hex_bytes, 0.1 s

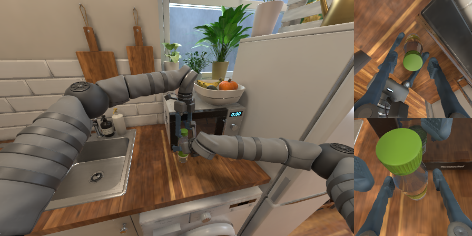R 35 446 487, -27 67 70, 93 0 36, 85. L 34 339 488, 0 100 0, 65 0 76, 68. Camera 544, 0 48 88, 100 0 0

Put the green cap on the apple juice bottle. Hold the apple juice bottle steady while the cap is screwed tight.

7FF8007F780F7EA80049B7FE7FF7F77EE8157F86C5
